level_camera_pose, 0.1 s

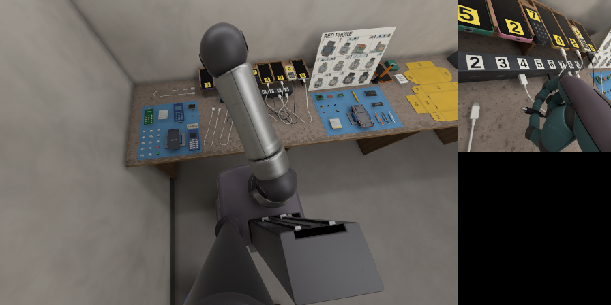R 111 735 571, 0 100 1, 60 -1 80, 0, tips 17 37 105, 20 56 107, 7 45 63, -10 42 56, -22 42 51. Base. Camera 793, 0 93 36, 100 0 0
R528684393500600501560499580000t500500500i500500500m500500500r500500500l500500500 B500500500

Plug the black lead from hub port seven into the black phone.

R532681399500600501580499560000t501506497i500493496l501500500
